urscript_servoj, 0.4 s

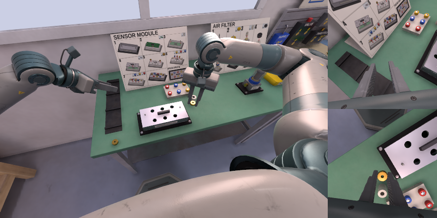R joints 80 55 -73 134 -88 101 -61, 441 -260 932, 0 -1 -100, 66 75 -1, 24. L joints 69 47 -61 127 -111 72 26, 590 100 987, 42 -51 -75, -77 -64 0, 34. Torso joints 654. Camera 126 -21 1371, 57 -17 -80, -28 -96 0
servoj([1.3930, 0.9677, -1.2728, 2.3427, -1.5440, 1.7565, -1.0636]) # right
rq_move(206) # right
servoj([1.2101, 0.8174, -1.0586, 2.2169, -1.9332, 1.2545, 0.4485]) # left
rq_move(188) # left
set_torso([0.654])

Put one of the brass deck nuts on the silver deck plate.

servoj([1.4696, 0.8176, -1.3434, 2.2775, -1.5282, 1.7370, -1.1647]) # right
rq_move(255) # right
servoj([1.2097, 0.8175, -1.0585, 2.2195, -1.9346, 1.2547, 0.4502]) # left
